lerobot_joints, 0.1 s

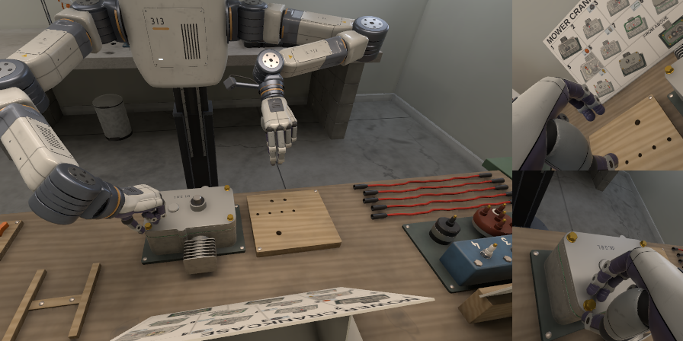R joints 79 19 -91 55 121 -91 -107, 562 -86 119, -3 2 -100, -77 64 3, 19, tips 15 30 125, 23 63 125, 6 63 126, -10 40 66, -21 39 59. L joints 83 68 -99 144 25 -78 85, 450 225 202, 22 6 -97, -97 0 -22, 50, tips 15 -15 124, 24 -79 126, 6 -79 125, -10 -40 66, -21 -39 60. Torso joints 783. Base. Camera 991 80 604, -76 14 -63, 16 99 3
{"right_j1.pos": 78.5, "right_j2.pos": 19.0, "right_j3.pos": -90.8, "right_j4.pos": 54.7, "right_j5.pos": 121.5, "right_j6.pos": -90.6, "right_j7.pos": -107.0, "right_grip.pos": 19, "right_thumb_x.pos": 14.8, "right_thumb_y.pos": 29.8, "right_thumb_z.pos": 124.9, "right_index_x.pos": 23.5, "right_index_y.pos": 63.3, "right_index_z.pos": 125.0, "right_middle_x.pos": 6.2, "right_middle_y.pos": 63.4, "right_middle_z.pos": 125.6, "right_ring_x.pos": -9.6, "right_ring_y.pos": 39.7, "right_ring_z.pos": 65.5, "right_little_x.pos": -21.3, "right_little_y.pos": 39.0, "right_little_z.pos": 59.1, "left_j1.pos": 83.0, "left_j2.pos": 68.2, "left_j3.pos": -99.1, "left_j4.pos": 143.9, "left_j5.pos": 25.3, "left_j6.pos": -77.7, "left_j7.pos": 84.8, "left_grip.pos": 52, "left_thumb_x.pos": 14.5, "left_thumb_y.pos": -14.7, "left_thumb_z.pos": 124.4, "left_index_x.pos": 23.5, "left_index_y.pos": -79.3, "left_index_z.pos": 125.6, "left_middle_x.pos": 6.1, "left_middle_y.pos": -79.3, "left_middle_z.pos": 125.4, "left_ring_x.pos": -9.7, "left_ring_y.pos": -40.4, "left_ring_z.pos": 66.0, "left_little_x.pos": -21.2, "left_little_y.pos": -39.2, "left_little_z.pos": 59.5, "t1.pos": 782.8, "forward.pos": 0.0, "left.pos": 0.0, "turn_left.pos": 0.0}

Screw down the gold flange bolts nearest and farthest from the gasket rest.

{"right_j1.pos": 78.8, "right_j2.pos": 19.2, "right_j3.pos": -90.7, "right_j4.pos": 54.9, "right_j5.pos": 121.5, "right_j6.pos": -90.9, "right_j7.pos": -106.8, "right_grip.pos": 20, "right_thumb_x.pos": 14.8, "right_thumb_y.pos": 29.8, "right_thumb_z.pos": 124.6, "right_index_x.pos": 23.4, "right_index_y.pos": 63.1, "right_index_z.pos": 125.4, "right_middle_x.pos": 6.3, "right_middle_y.pos": 63.6, "right_middle_z.pos": 126.0, "right_ring_x.pos": -9.7, "right_ring_y.pos": 39.7, "right_ring_z.pos": 65.6, "right_little_x.pos": -21.1, "right_little_y.pos": 39.1, "right_little_z.pos": 59.2, "left_j1.pos": 83.0, "left_j2.pos": 68.2, "left_j3.pos": -99.1, "left_j4.pos": 143.9, "left_j5.pos": 25.2, "left_j6.pos": -77.8, "left_j7.pos": 84.8, "left_grip.pos": 52, "left_thumb_x.pos": 14.6, "left_thumb_y.pos": -14.7, "left_thumb_z.pos": 124.4, "left_index_x.pos": 23.5, "left_index_y.pos": -79.5, "left_index_z.pos": 125.6, "left_middle_x.pos": 6.0, "left_middle_y.pos": -79.8, "left_middle_z.pos": 125.3, "left_ring_x.pos": -9.9, "left_ring_y.pos": -40.1, "left_ring_z.pos": 65.4, "left_little_x.pos": -21.1, "left_little_y.pos": -39.0, "left_little_z.pos": 59.5, "t1.pos": 782.9, "forward.pos": 0.0, "left.pos": 0.1, "turn_left.pos": 0.0}
